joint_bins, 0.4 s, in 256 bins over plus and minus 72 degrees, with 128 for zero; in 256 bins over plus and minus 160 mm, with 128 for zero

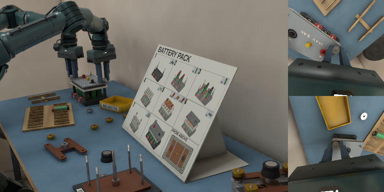R joints 108 -6 -119 57 -58 76 128, 532 45 99, 0 0 -100, -96 -28 0, 24. L joints 104 45 -105 104 -81 83 -99, 454 194 99, 0 -1 -100, -41 91 -1, 22. Torso joints 292. Base. Camera -33 -1374 485, 44 85 -29, 88 -48 -5

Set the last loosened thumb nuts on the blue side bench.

124 130 135 127 121 132 38 0 131 127 123 127 131 126 219 0 129 128 128 128
